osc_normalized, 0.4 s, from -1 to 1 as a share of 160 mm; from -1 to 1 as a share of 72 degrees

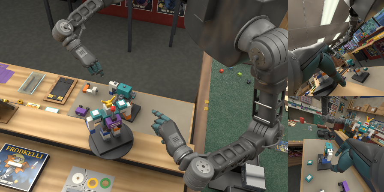R 435 -203 202, -32 13 -94, -17 97 19, 23, tips 15 20 124, 15 73 125, 6 43 74, -10 40 66. L 354 186 242, 6 -76 -64, -6 64 -76, 72, tips 15 12 123, 15 -106 124, 6 -43 75, -10 -40 67. Base. Camera 671 592 979, -34 -57 -75, -89 46 6

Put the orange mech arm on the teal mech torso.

[0.165, -0.290, -0.242, -0.042, 0.085, -0.302, 0.53, 0.000, 0.000, 0.000, 0.000, 0.000, 0.000, 0.000, 0.000, 0.000, 0.000, 0.000, 0.000, 0.000, 0.000, 0.000, 0.000, 0.000, 0.000, -0.50, 0.000, 0.000, 0.000, 0.000, 0.000, 0.000, 0.000, 0.000, 0.000, 0.000, 0.000, 0.000, 0.000, 0.000, 0.000]
